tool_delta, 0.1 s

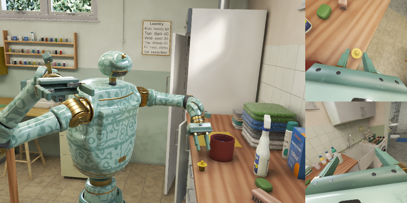R -219 135 673, 64 7 -77, -77 -1 -64, 110. L 254 456 1096, 14 76 -63, -98 0 -22, 39. Base. Camera 558, 1 22 98, 100 -4 0

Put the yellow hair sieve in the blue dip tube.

R500500500500500500500 L495503510500504500500 B500500500
